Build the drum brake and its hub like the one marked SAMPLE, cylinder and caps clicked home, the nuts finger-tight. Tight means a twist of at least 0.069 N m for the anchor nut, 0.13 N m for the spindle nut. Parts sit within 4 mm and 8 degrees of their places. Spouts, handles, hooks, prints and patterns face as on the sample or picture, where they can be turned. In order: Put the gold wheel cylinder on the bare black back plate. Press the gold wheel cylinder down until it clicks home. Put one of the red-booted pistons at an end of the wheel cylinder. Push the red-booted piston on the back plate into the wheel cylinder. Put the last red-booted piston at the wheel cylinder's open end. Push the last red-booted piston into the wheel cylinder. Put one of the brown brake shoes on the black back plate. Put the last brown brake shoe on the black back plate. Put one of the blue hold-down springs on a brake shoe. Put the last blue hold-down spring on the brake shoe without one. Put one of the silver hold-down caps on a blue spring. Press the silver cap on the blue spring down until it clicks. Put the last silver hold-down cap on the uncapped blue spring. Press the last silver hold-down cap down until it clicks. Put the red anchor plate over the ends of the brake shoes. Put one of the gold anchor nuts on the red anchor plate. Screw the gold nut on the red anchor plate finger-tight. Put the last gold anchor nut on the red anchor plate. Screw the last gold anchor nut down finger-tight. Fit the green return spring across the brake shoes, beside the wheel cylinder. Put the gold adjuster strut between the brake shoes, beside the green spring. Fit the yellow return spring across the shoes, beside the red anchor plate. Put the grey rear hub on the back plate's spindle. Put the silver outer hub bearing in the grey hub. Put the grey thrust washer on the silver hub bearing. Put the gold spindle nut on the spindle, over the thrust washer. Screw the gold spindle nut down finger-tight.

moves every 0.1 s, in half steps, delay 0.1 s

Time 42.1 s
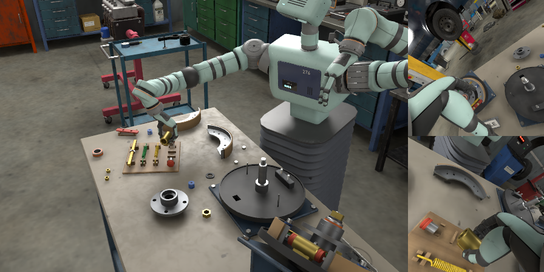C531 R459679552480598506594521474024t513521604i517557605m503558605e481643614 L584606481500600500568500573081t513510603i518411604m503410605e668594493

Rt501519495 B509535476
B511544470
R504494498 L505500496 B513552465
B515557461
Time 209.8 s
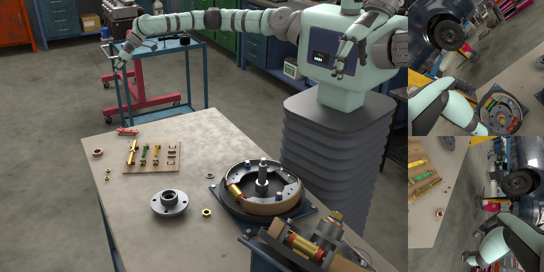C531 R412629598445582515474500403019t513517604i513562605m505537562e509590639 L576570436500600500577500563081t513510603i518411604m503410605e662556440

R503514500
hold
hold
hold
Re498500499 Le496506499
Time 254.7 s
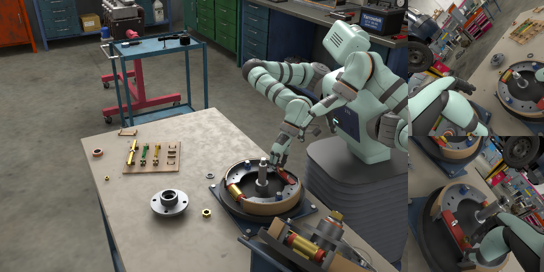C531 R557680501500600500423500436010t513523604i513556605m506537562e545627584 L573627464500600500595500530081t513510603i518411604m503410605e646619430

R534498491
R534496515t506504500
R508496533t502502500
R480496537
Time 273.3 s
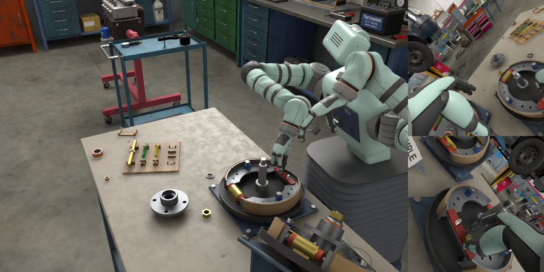C531 R558681501500600500430500429000t520531605i527551605m506537562e544630586 L573626464500600500595500530081t513510603i518411604m503410605e646619430

Rt512487495i496508499
Rt500493499i495502500
Rt492500502i495498501
Rt490504503
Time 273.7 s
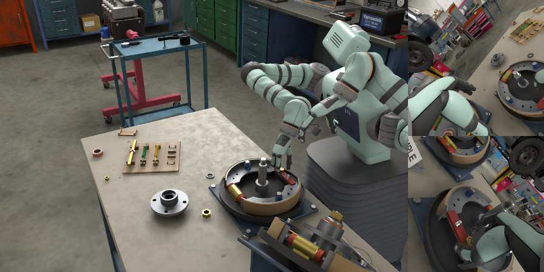C531 R558681500500600500430500429018t530517602i521559605m506537562e544630586 L573627464500600500595500530081t513510603i518411604m503410605e646619430

L502496504
Ri499499500
hold
hold
hold
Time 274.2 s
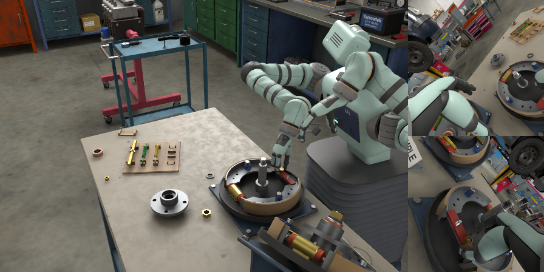C531 R558681500500600500430500429012t521521605i518556606m506537562e544630586 L573627464500600500595500530081t513510603i518411604m503410605e646619430

R500496503499494502500
R502496501499488502500
R502498501500480500500
R500498500500474500500
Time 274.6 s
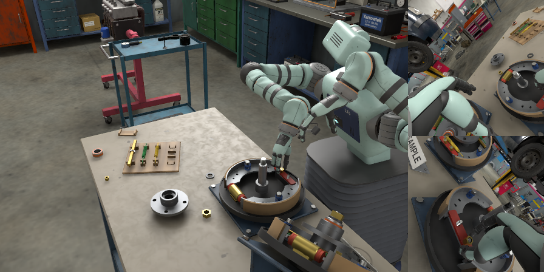C531 R558681500500600500435500424012t521521605i518556606m506537562e544631587 L573627464500600500595500530081t513510603i518411604m503410605e646619430

R500496500500470500500
R499498502500468500500
R499498502500468500500
R500498500500472500500
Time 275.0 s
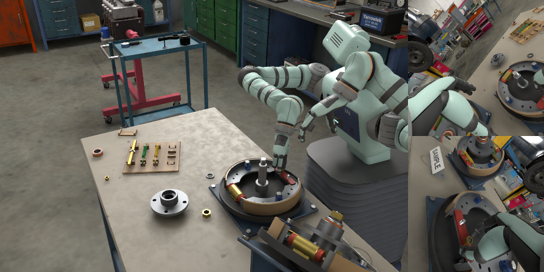C531 R558681500500600500454500411012t521521605i518556606m506537562e542636590 L573627464500600500595500530081t513510603i518411604m503410605e646619430

R502496501498480499500
R502496501498488499500
R502496501500494500500
hold
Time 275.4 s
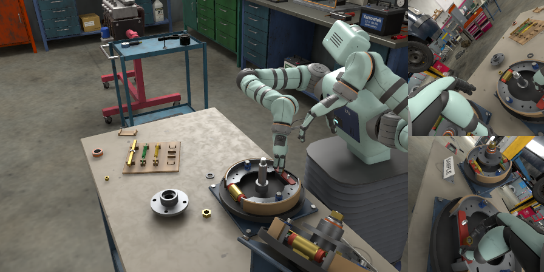C531 R558681500500600500466500406012t521521605i518556606m506537562e541639592 L573627464500600500595500530081t513510603i518411604m503410605e646619430

hold
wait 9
Rt499514499i499488499
Rt500520496i499480492
Rt500519496i499480492
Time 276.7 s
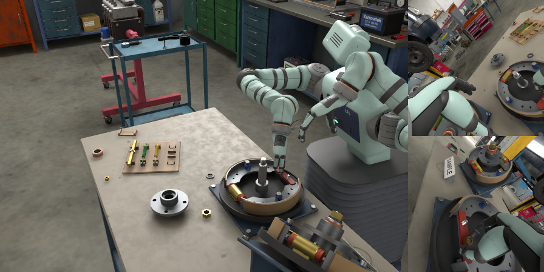C531 R558681500500600500467500406008t521524605i518554606m506537562e541639592 L573627464500600500595500530081t513510603i518411604m503410605e646619430

Rt500528490i499480492
Rt498530487i497481490
Rt498534483i496481490
Rt499532483
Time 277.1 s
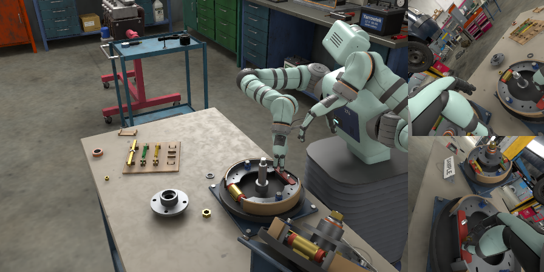C531 R557681500500600500466500406001t521530605i522550605m506537562e541639592 L573626464500600500595500530081t513510603i518411604m503410605e646619430

Rt502531484
Rt504530484i498478489
hold
hold
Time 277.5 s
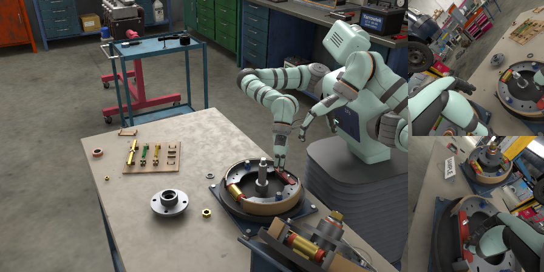C531 R558681500500600500467500406000t520531605i518551605m506537562e541639592 L573626464500600500595500530081t513510603i518411604m503410605e646619430

R500498500
R500498500500502500500
R502498501500516500500
R502498501500532500500
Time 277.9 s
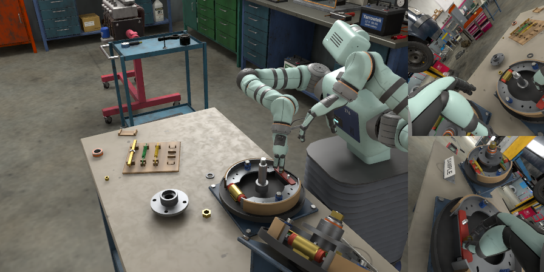C531 R558681500500600500465500406000t521531605i519551605m506537562e541639592 L573626464500600500595500530081t513510603i518411604m503410605e646619430

R502498501499538502500
R502498501499538502500
R502498501500540500500
R499498502500538500500
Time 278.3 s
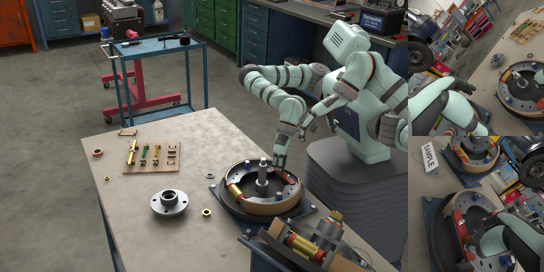C531 R558681500500600500441500419000t518531605i519551605m506537562e542634589 L573626464500600500595500530081t513510603i518411604m503410605e646619430

R499498502500524500500
hold
hold
Rt509513494i499493497
Rt514483498i500507500
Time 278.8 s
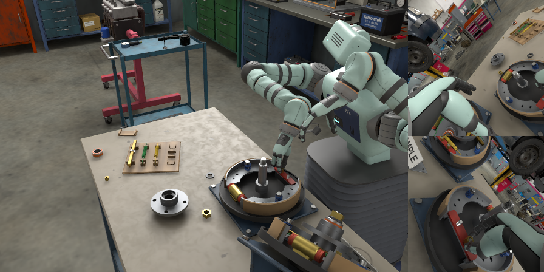C531 R559681500500600500431500428000t516532605i520551605m506537562e544630586 L573626464500600500595500530081t513510603i518411604m503410605e646619430

Rt515484497i500509500
Rt515484496i500510500
Rt500494500i499502500
Rt492503502i499497500
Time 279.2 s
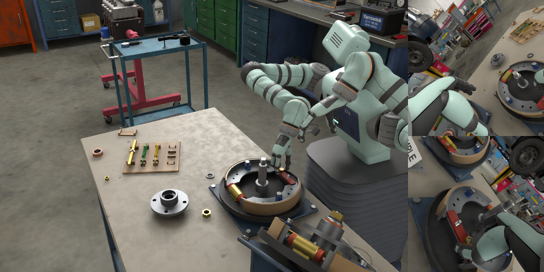C531 R558681500500600500430500428018t531517602i520560605m506537562e544630586 L573627464500600500595500530081t513510603i518411604m503410605e646619430

Rt490507503i499495500
Rt493506501
Ri499498500
Rt498502500
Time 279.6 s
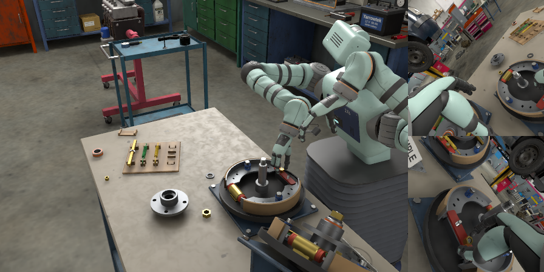C531 R558681500500600500430500428013t523520604i519556605m506537562e544630586 L573626464500600500595500530081t513510603i518411604m503410605e646619430

hold
hold
R500496503500494500500
R500496503500488500500
R499498502499482502500
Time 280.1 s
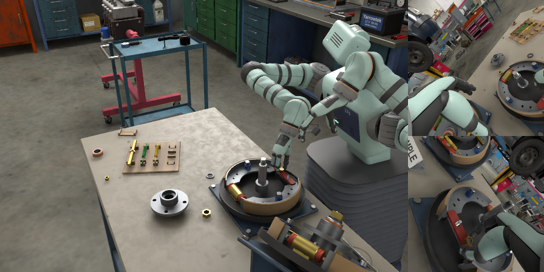C531 R558681500500600500431500427011t521522604i518555605m506537562e544630586 L573627464500600500595500530081t513510603i518411604m503410605e646619430

R500498500499478502500
R500498500500474500500
R500498500500470500500
R499498502500472500500
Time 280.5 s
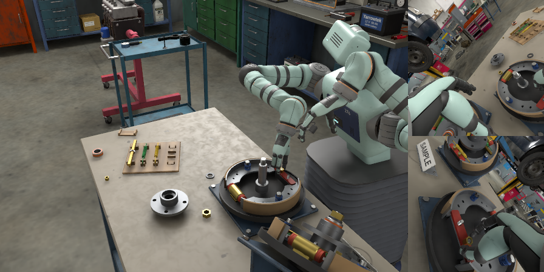C531 R558681500500600500444500417011t521522604i518555605m506537562e542634589 L573627464500600500595500530081t513510603i518411604m503410605e646619430

R499498502500476500500
R500496500500482500500
R502496501500488500500
hold
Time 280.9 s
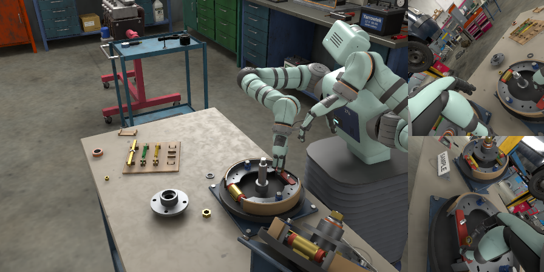C531 R557681500499600500460500408011t521522604i518555605m506537562e541638591 L573627464500600500595500530081t513510603i518411604m503410605e646619430

R500498503
hold
hold
R505496504
Rt499500500
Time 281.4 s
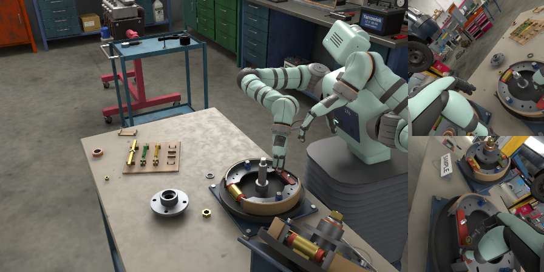C531 R557681500500600500463500407011t521522604i518555605m506537562e541638591 L573627464500600500595500530081t513510603i518411604m503410605e646619430

R505496504
R503496502
hold
hold
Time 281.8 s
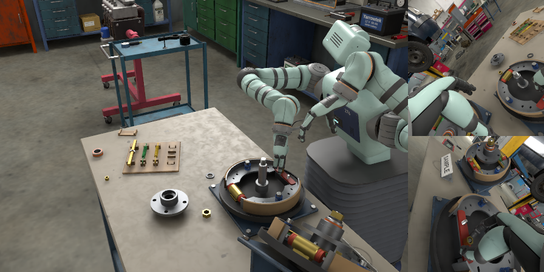C531 R558681500500600500463500407011t520522604i518555605m506537562e541638591 L573627464500600500595500530081t513510603i518411604m503410605e646619430

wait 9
Rt501513499i500487497
Rt501520497i499480492
Rt501519496i499481491
Rt499529490i499481491
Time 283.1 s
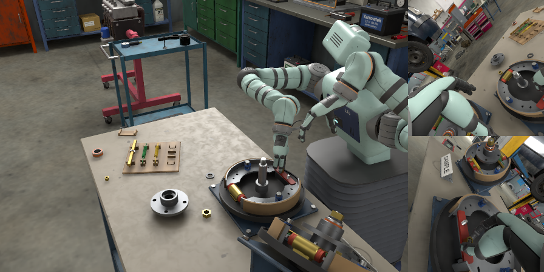C531 R558681500500600500462500407003t522527605i517549604m506537562e541638591 L573627464500600500595500530081t513510603i518411604m503410605e646619430

Rt497533485i499482490
hold
Rt498531486i499480490
Rt499530486
